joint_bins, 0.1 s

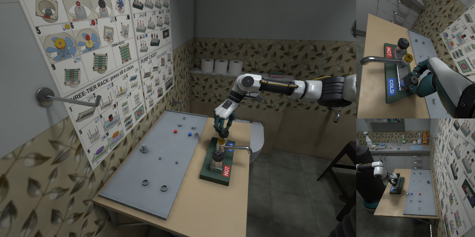R joints 14 50 79 75 -71 -50, 454 -488 129, 0 0 -100, 79 61 -1, 26, tips 14 26 125, 24 67 126, 6 67 125, -10 41 66, -22 39 59. Torso joints 412. Base. Camera 594 200 638, 9 -83 -55, -100 -8 -3

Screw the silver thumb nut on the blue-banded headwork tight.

146 121 107 123 105 94 69 128 128 128 128 128 128 128 128 128 128 128 128 128 128 128 128 128 128 128
